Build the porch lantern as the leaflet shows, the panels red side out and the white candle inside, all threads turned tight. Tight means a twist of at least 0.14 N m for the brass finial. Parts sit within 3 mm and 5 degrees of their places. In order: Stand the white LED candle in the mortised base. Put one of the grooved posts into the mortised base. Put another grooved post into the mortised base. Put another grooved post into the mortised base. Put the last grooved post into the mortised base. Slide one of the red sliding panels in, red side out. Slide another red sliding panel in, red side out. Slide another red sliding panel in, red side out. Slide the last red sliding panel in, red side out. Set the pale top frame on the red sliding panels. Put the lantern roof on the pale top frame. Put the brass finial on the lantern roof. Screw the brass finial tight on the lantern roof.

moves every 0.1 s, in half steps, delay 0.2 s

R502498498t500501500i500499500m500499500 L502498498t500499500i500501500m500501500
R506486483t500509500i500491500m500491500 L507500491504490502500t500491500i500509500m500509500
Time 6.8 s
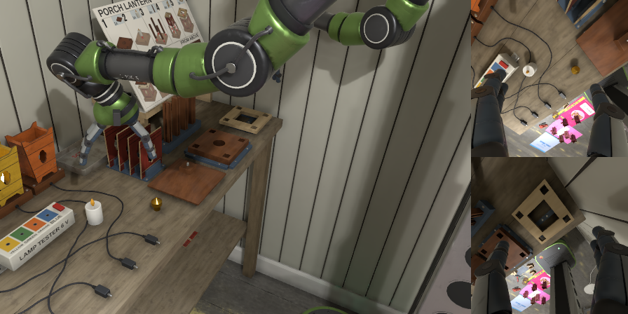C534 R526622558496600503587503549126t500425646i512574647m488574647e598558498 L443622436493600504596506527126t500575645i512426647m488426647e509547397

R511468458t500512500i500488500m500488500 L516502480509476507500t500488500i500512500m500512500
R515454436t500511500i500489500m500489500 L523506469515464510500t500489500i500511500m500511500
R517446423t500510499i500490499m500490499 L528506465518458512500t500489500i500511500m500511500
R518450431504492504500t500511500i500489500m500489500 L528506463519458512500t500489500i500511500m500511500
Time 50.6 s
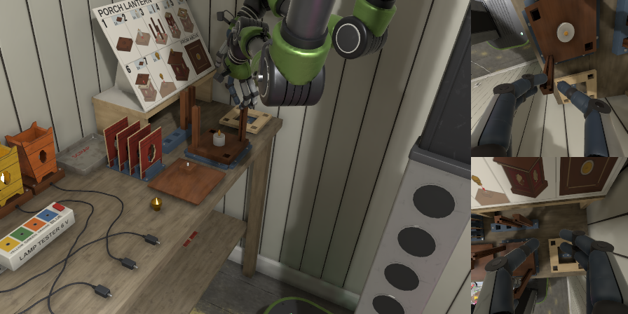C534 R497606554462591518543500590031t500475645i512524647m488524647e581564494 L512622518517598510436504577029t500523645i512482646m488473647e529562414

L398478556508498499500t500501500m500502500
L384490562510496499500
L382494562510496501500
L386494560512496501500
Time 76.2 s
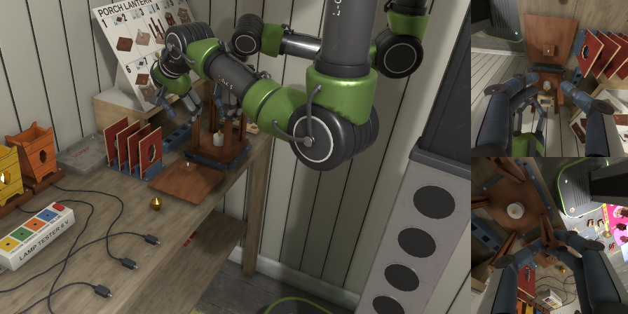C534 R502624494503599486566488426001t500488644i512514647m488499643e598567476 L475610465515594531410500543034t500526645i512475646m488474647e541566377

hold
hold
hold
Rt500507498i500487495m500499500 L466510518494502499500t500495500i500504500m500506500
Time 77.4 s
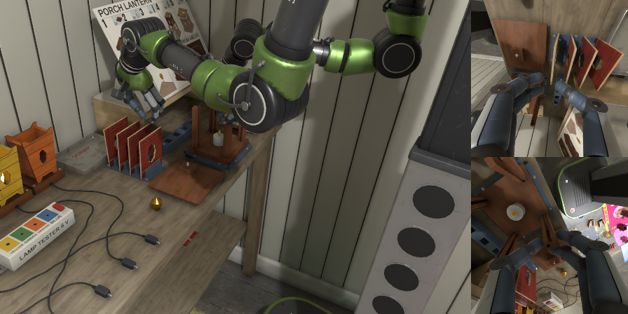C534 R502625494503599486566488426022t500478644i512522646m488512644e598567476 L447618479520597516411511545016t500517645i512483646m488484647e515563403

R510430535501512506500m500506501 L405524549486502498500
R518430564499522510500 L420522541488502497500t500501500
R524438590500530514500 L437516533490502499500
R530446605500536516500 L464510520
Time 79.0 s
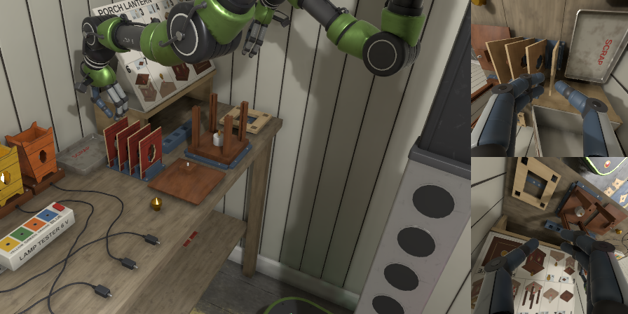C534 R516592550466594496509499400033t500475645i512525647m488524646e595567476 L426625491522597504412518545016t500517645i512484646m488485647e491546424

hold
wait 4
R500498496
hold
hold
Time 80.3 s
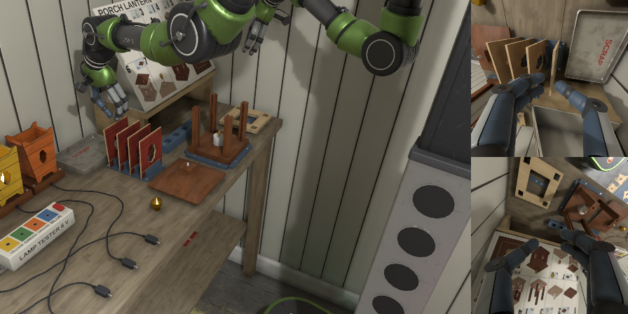C534 R516592550465594497508500400033t500475645i512525647m488524646e595567476 L426625491523597504412518545016t500517645i512484646m488485647e491546424

L502538498
L502524498
hold
hold
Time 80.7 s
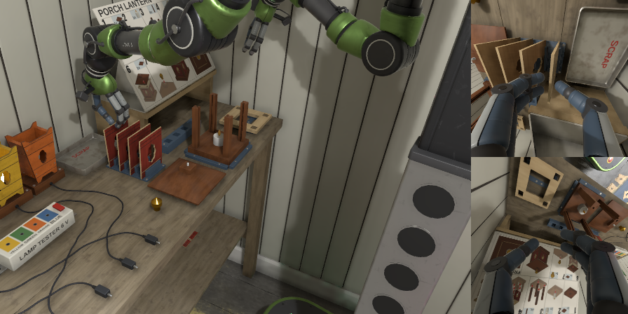C534 R516592550465594497508500400033t500475645i512525647m488524646e595567476 L426632491524597504413519545016t500517645i512484646m488485647e488543426

L502498498
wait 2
Lt500496500i500504500m500505500
hold
Lt500496500i500504500m500505500
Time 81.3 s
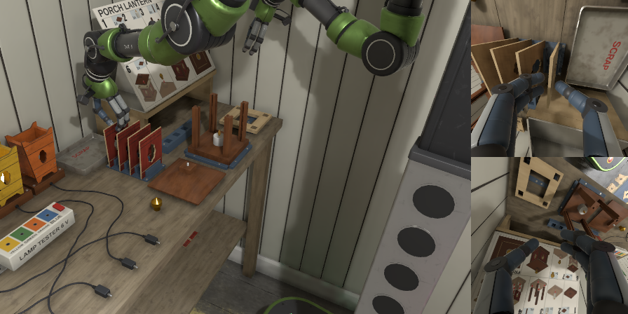C534 R516592550465594497508500400033t500475645i512525647m488524646e595567476 L426633491523597504413519545016t500517645i512484646m488485647e488543426

Lt500496500i500504500m500505500
L502498498t500496500i500504500m500505500
Lt500496500i500504500m500505500
Lt500495500i500504500m500505499
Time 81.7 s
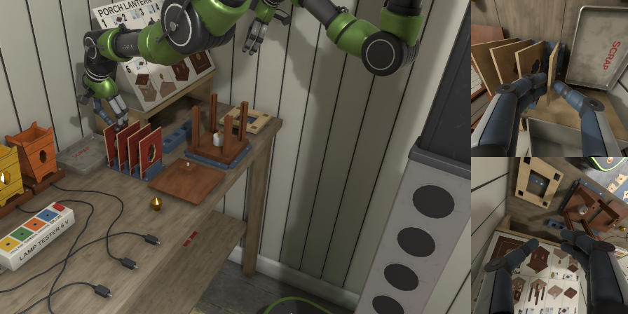C534 R516592550465594497508500400033t500475645i512525647m488524646e595567476 L426633491523597504413519545005t500512645i512489646m488491647e488543426

Lt500501500i500504500m500501499
Lt500499499i500501500m500503499
Lt500493497i500504498m500507497
Lt500486494i500508496m500511496
Lt500483492i500511495m500513494
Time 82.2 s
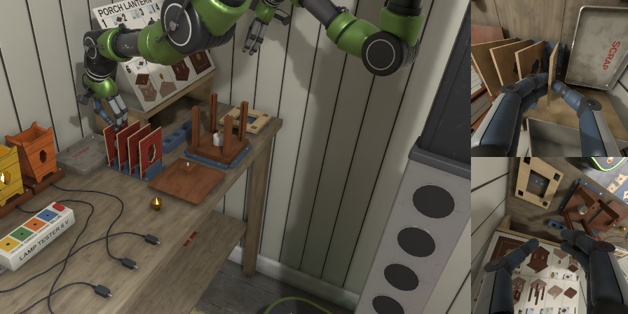C534 R516592550465594497508500400033t500475645i512525647m488524646e595567476 L426633491523597504413519545000t500510645i512492646m488493647e488543426

L502492498m500514494
L502484498i500511495
L502466498
L502448498
L502446498
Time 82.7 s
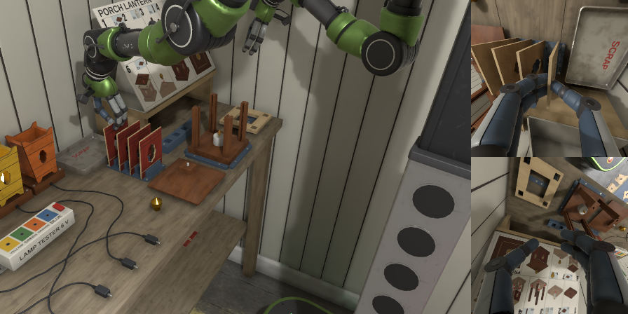C534 R516592550465594497508500400033t500475645i512525647m488524646e595567476 L426631491523597504413519545000t500509645i512493646m488493647e489544425

hold
hold
L504496498
hold
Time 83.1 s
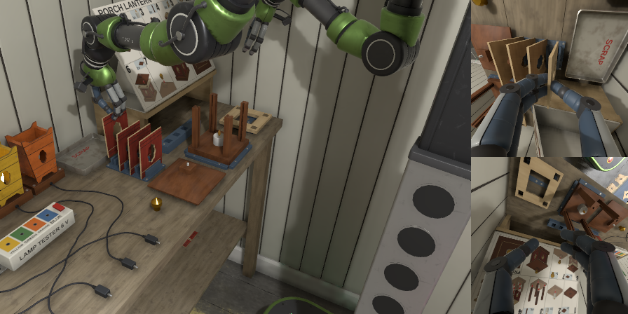C534 R516592550465594497508500400033t500475645i512525647m488524646e595567476 L426624491523597504413519545000t500509645i512492646m488493647e491546424

hold
L506454497
L514410496
L528378497
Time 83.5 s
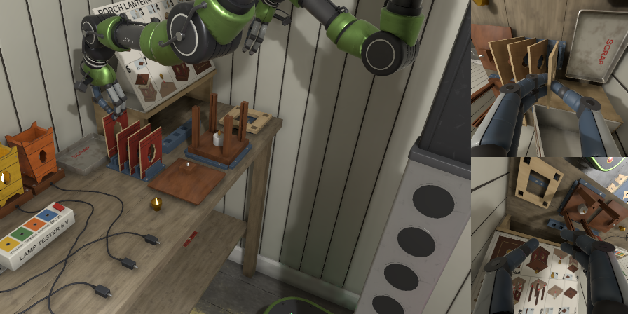C534 R516592550465594497508500400033t500475645i512525647m488524646e595567476 L426623491524597504413519545000t500509645i512492646m488493647e492547423

L546374495502502502500
L566384496
L584396496
L600414498
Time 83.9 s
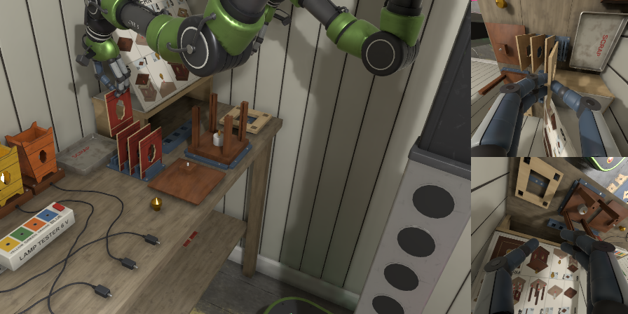C534 R516592550465594497508500400033t500475645i512525647m488524646e595567476 L433602490522597505413517545000t500509645i512492646m488494647e498552419

L615430501500500500500
L625450506
L630464509
L633478515500500500500
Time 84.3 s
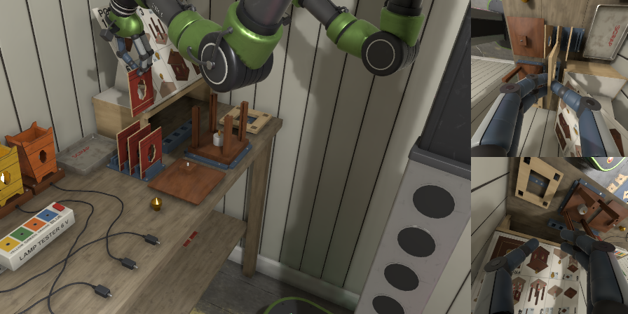C534 R516592550465594497508500400033t500475645i512525647m488524646e595567477 L451589490521598506412516546000t500509645i512492646m488494647e508557416

L633488519
L634498525
L632506529500502500500
L629512533
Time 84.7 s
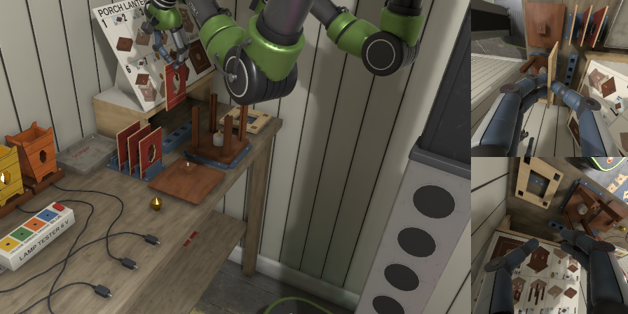C534 R516592550465594497508500400033t500475645i512525647m488524646e595567477 L473587493520598506412516545000t500509645i512492646m488494647e518561412

L625516538
L620520543502500500500
L612522543
L593520540502500500500
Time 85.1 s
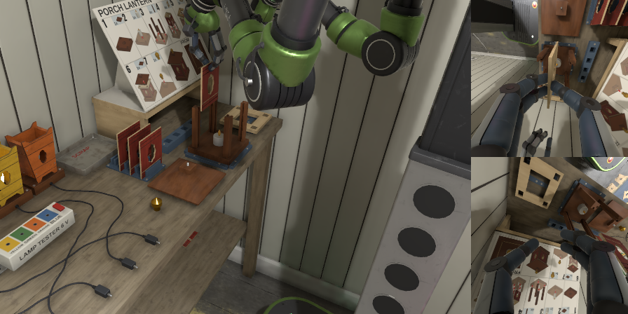C534 R516592550465594497508500400033t500475645i512525647m488524646e595567477 L495589500520598506413515546000t500509645i512492646m488494647e525562412

L572516532
L545510521
hold
hold
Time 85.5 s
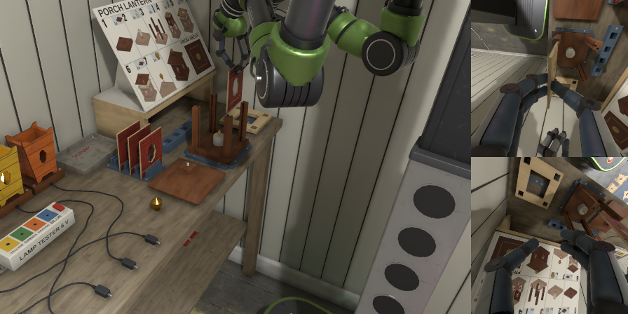C534 R516592550465594497508500400033t500475645i512525647m488524646e595567477 L509593506520598506412515546000t500509645i512492646m488494647e529562413

hold
hold
L502498496
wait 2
Lt500486493i500512494
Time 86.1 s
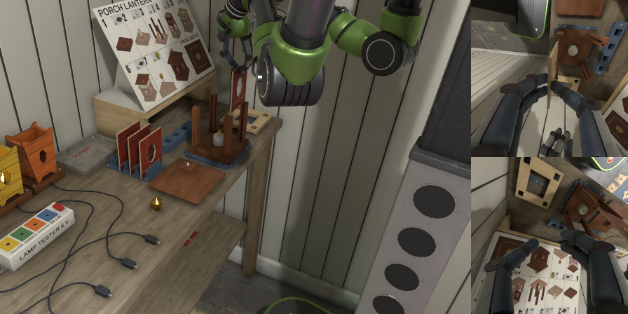C534 R516592550465594497508500400033t500475645i512525647m488524646e595567477 L509593506520598506413515546000t500509645i512492646m488494647e529562414

L500498498500500502500
hold
hold
hold
L500504496502502500500
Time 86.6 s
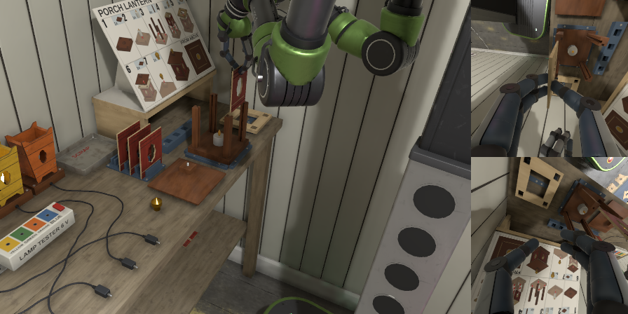C534 R516592550465594497508500400033t500475645i512525647m488524646e595567477 L509593507519598506412514546000t500509645i512493646m488494647e529562414

L500508496
L500510496502502500500
L500508496
L500512498
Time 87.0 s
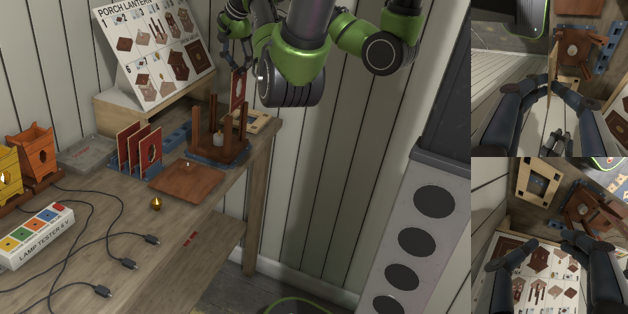C534 R516592550465594497508500400033t500475645i512525647m488524646e595567477 L509594506520598507413514547000t500509645i512493646m488494647e529562413

L502514498
L502512498
hold
hold
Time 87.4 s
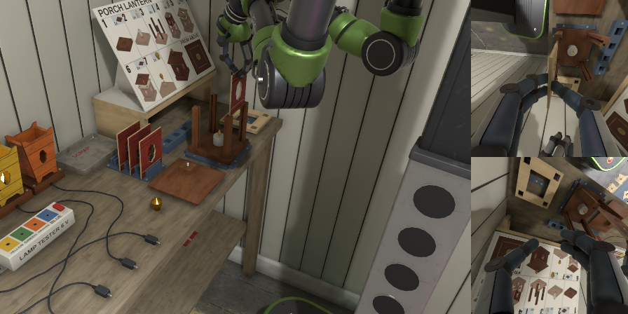C534 R516592550465594497508500400033t500475645i512525647m488524646e595567477 L509596506520598507413514547000t500509645i512493646m488494647e529562412

hold
L500520496
L500542496
L500566496
L500576498502500502500
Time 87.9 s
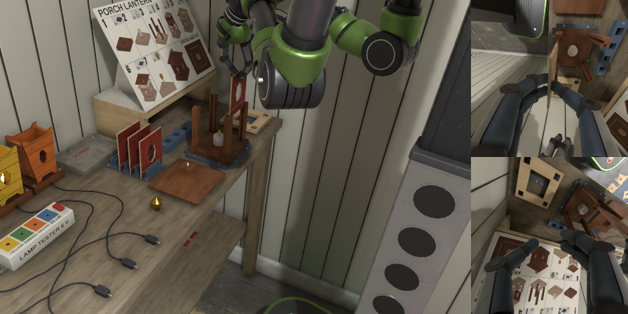C534 R516592550465594497508500400033t500475645i512525647m488524646e595567477 L509598506520598507413514547000t500509645i512493646m488494647e529562411

L500584496
L502584498
L502584498
L502580498
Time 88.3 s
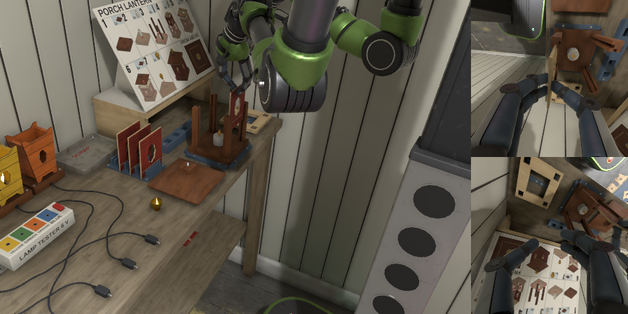C534 R516592550465594497508500400033t500475645i512525647m488524646e595567477 L509612506519598507413514547000t500509645i512493646m488494647e530563409

L502568496
L500552496
L500530498
hold
